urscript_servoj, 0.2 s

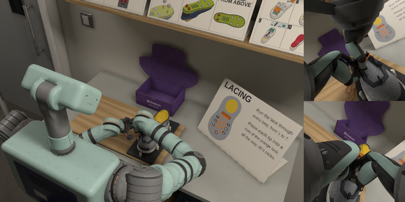R joints 56 23 -65 92 51 -90 112, 493 18 94, 0 19 -98, 100 -7 -2, 0, tips 15 32 89, 16 44 91, 5 37 57. L joints 18 14 -33 104 11 -61 65, 496 36 94, 35 -34 -88, -93 2 -38, 0, tips 15 -34 91, 16 -44 92, 6 -38 53. Torso joints 359. Base. Camera -366 -492 1150, 66 37 -65, 49 -87 0
servoj([0.9845, 0.4034, -1.1286, 1.6117, 0.8981, -1.5782, 1.9478]) # right
rq_move(255) # right
set_thumb([0.015, 0.032, 0.089]) # right
set_index([0.016, 0.044, 0.091]) # right
set_middle([0.005, 0.037, 0.057]) # right
servoj([0.3132, 0.2357, -0.5715, 1.8217, 0.1952, -1.0699, 1.1389]) # left
rq_move(255) # left
set_thumb([0.015, -0.034, 0.091]) # left
set_index([0.016, -0.044, 0.092]) # left
set_middle([0.006, -0.038, 0.053]) # left
set_torso([0.359])
set_base([0.000, 0.000, 0.0000])

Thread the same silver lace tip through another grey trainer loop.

servoj([0.9842, 0.4030, -1.1296, 1.6108, 0.8971, -1.5762, 1.9466]) # right
set_thumb([0.015, 0.031, 0.089]) # right
set_index([0.016, 0.045, 0.090]) # right
set_middle([0.005, 0.037, 0.059]) # right
servoj([0.3155, 0.2339, -0.5734, 1.8192, 0.1960, -1.0699, 1.1383]) # left
set_thumb([0.016, -0.044, 0.084]) # left
set_index([0.018, -0.033, 0.085]) # left
set_base([0.000, 0.000, 0.0001])
